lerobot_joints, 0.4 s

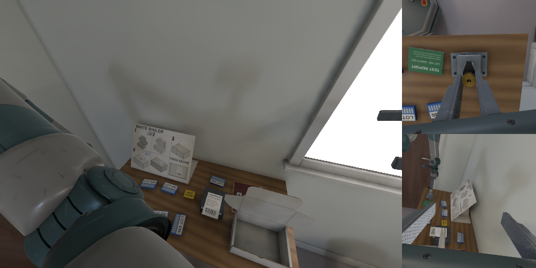R joints 65 29 -24 103 -62 85 -39, 543 -59 600, -18 93 -33, 95 25 19, 128. L joints 29 119 -105 121 -105 16 -139, 70 648 127, 1 0 -100, -55 83 -1, 25. Torso joints 893. Base. Camera 115 62 781, 56 55 -62, 70 -71 0
{"right_j1.pos": 64.6, "right_j2.pos": 29.5, "right_j3.pos": -23.9, "right_j4.pos": 102.6, "right_j5.pos": -62.2, "right_j6.pos": 85.0, "right_j7.pos": -39.4, "right_grip.pos": 100, "left_j1.pos": 29.4, "left_j2.pos": 119.0, "left_j3.pos": -105.0, "left_j4.pos": 120.6, "left_j5.pos": -104.6, "left_j6.pos": 16.2, "left_j7.pos": -138.7, "left_grip.pos": 19, "t1.pos": 893.3, "forward.pos": 0.0, "left.pos": 0.0, "turn_left.pos": 0.0}

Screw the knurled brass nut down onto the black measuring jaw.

{"right_j1.pos": 64.6, "right_j2.pos": 29.5, "right_j3.pos": -23.8, "right_j4.pos": 102.6, "right_j5.pos": -62.1, "right_j6.pos": 85.0, "right_j7.pos": -39.4, "right_grip.pos": 100, "left_j1.pos": 27.9, "left_j2.pos": 118.8, "left_j3.pos": -104.2, "left_j4.pos": 120.9, "left_j5.pos": -106.8, "left_j6.pos": 16.0, "left_j7.pos": -143.6, "left_grip.pos": 27, "t1.pos": 893.4, "forward.pos": 0.1, "left.pos": 0.1, "turn_left.pos": 0.0}
